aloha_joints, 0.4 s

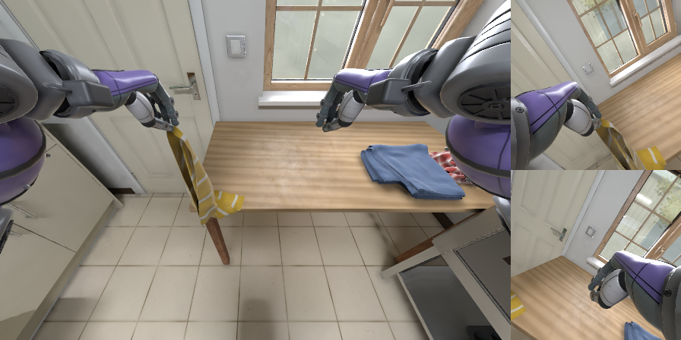R joints 80 47 -30 142 50 -101 59, 440 -137 1193, 33 14 -94, 93 10 34, 0, tips 14 41 122, 23 53 126, 3 51 125, -13 51 122. L joints 72 48 -20 143 51 -103 53, 437 168 1192, 32 -13 -94, -94 8 -34, 0, tips 15 -44 122, 20 -58 125, 4 -55 125, -12 -51 121. Torso joints 477. Base. Head 0 46. Camera 144 0 1368, 70 0 -72, 0 -100 0
[1.263, 0.841, -0.345, 2.491, 0.896, -1.790, 0.923, 0.00, 0.015, -0.044, 0.122, 0.020, -0.058, 0.125, 0.004, -0.055, 0.125, -0.012, -0.051, 0.121, 1.393, 0.824, -0.528, 2.483, 0.872, -1.768, 1.024, 0.00, 0.014, 0.041, 0.122, 0.023, 0.053, 0.126, 0.003, 0.051, 0.125, -0.013, 0.051, 0.122, 0.477, 0.000, 0.000, 0.000, 0.001, 0.799]

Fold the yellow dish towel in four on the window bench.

[1.270, 0.836, -0.349, 2.491, 0.896, -1.796, 0.926, 0.00, 0.019, -0.066, 0.111, 0.020, -0.042, 0.118, 0.004, -0.048, 0.121, -0.012, -0.051, 0.121, 1.393, 0.824, -0.528, 2.483, 0.872, -1.768, 1.024, 0.00, 0.014, 0.037, 0.123, 0.022, 0.052, 0.126, 0.003, 0.051, 0.125, -0.013, 0.051, 0.122, 0.477, 0.000, 0.000, 0.000, 0.001, 0.799]
